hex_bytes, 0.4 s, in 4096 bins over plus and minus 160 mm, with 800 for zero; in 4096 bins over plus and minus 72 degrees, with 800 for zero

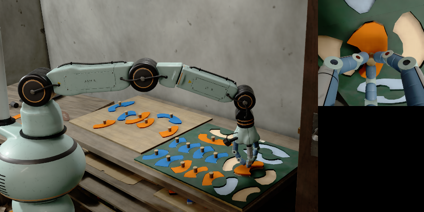R 275 770 1391, 6 100 2, -5 -1 100, 11, tips 0 -13 146, 11 7 146, -13 7 146. Base. Camera 817, -2 36 93, 100 6 0

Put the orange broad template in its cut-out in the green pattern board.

8057FA87D800800800FFF800800800800800800800800800800800800
